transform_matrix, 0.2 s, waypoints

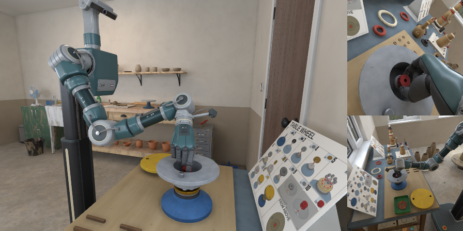R 590 -223 138, 0 0 -100, 24 -97 0, 11, tips 10 31 123, 15 69 125, 7 45 63, -10 43 56, -22 42 51. Base. Camera 701 -738 400, -29 94 -17, 95 30 1
matrix: 0.970 0.242 -0.005 0.590 0.242 -0.970 -0.001 -0.223 -0.005 0.000 -1.000 0.138; gripper: 0.011; thumb: 0.010 0.031 0.123; index: 0.015 0.069 0.125; middle: 0.007 0.045 0.063; ring: -0.010 0.043 0.056; little: -0.022 0.042 0.051
base: 0.000 0.000 0.000

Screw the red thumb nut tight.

matrix: 0.968 0.250 -0.006 0.591 0.250 -0.968 0.000 -0.223 -0.006 -0.001 -1.000 0.138; gripper: 0.000; thumb: 0.026 0.079 0.093; index: 0.027 0.017 0.092; middle: 0.007 0.044 0.063; ring: -0.010 0.044 0.055; little: -0.021 0.042 0.051
base: 0.000 0.000 -0.001
